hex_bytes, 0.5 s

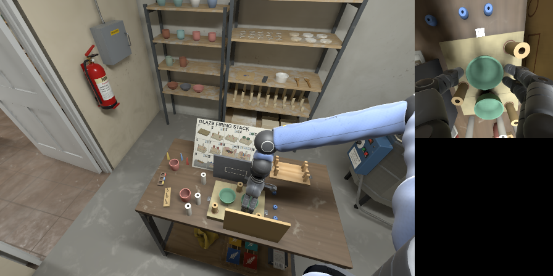R 203 819 441, 0 100 0, -42 0 -91, 86, tips 0 -55 176, 15 53 178, -15 53 178. Base. Camera 906, 0 68 73, 100 0 0

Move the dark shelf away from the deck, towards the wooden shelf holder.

6606AB40880B80B7506FB800800800800800800800800800800800800
